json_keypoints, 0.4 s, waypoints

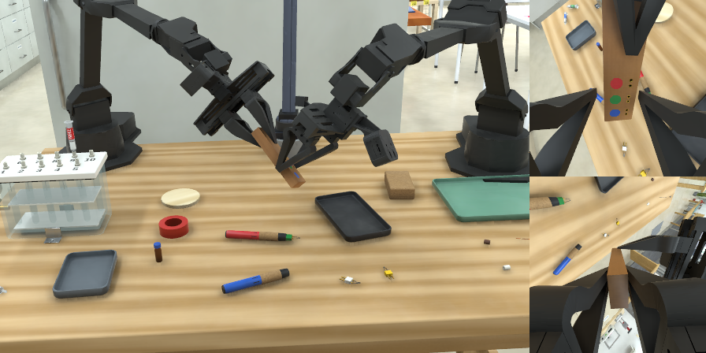R 453 7 200, 46 64 -62, -9 73 68, 15. L 484 48 173, -2 -60 -80, -88 39 -27, 48. Camera 1312 124 530, -90 -13 -41, -13 99 -3
{"right": {"points": [398.2, -69.3, 274.6, 454.6, -5.7, 188.0, 451.5, 20.0, 212.0]}, "left": {"points": [486.1, 120.7, 268.4, 453.7, 61.5, 163.5, 513.7, 35.2, 181.9]}}

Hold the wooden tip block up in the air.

{"right": {"points": [397.7, -68.8, 274.6, 453.7, -1.6, 191.5, 451.4, 16.7, 208.6]}, "left": {"points": [485.1, 122.2, 268.1, 450.1, 64.8, 162.5, 513.2, 36.4, 181.3]}}
